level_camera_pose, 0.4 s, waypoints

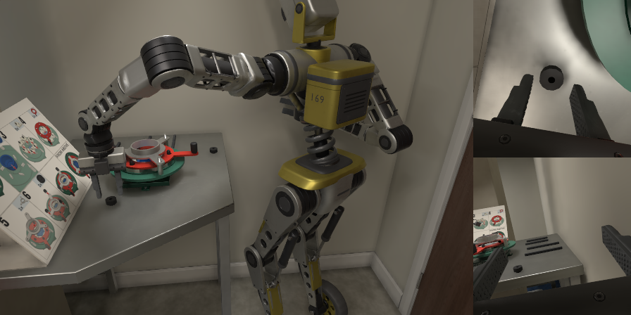R 186 376 1233, -97 -25 3, 5 -5 100, 110. L -355 472 755, 0 100 0, 96 0 28, 44. Base. Camera 514, 0 44 90, 100 1 0
R546594558403475503505495600110 L411618439500600500596500528044 B500500500

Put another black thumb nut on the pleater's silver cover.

L411624439
